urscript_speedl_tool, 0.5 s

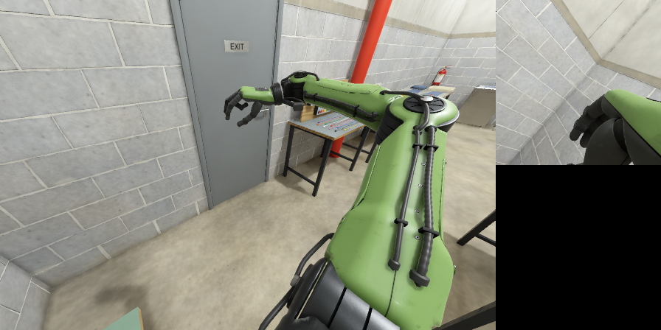R -43 173 527, -61 79 6, -79 -61 -10, 29, tips 15 25 124, 24 69 125, 6 69 125, -10 41 66. Base. Head -46 34. Camera 1481, 0 55 83, 100 0 0

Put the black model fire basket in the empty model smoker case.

speedl(in_tool([0.001, 0.000, 0.000, 0.00, 0.00, 0.00]), a=5)
rq_move(177)
set_thumb([0.000, 0.000, 0.000])
set_index([0.000, 0.000, 0.000])
set_middle([0.000, 0.000, 0.000])
set_ring([0.000, 0.000, 0.000])
set_base([0.000, 0.000, 0.114])
set_head([0.00, 0.00])
